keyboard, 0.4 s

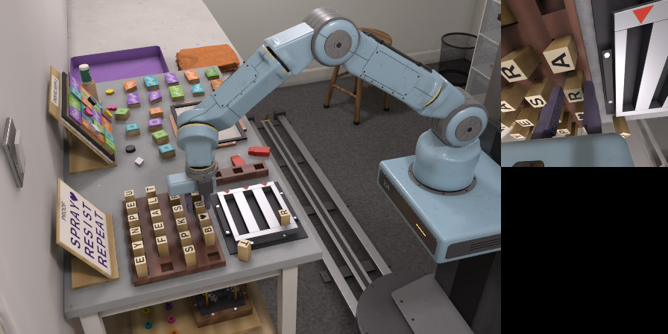R -126 763 927, 0 100 0, 96 0 27, 28. Base. Camera 794, -2 58 81, 100 3 0

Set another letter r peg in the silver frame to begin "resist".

> x28
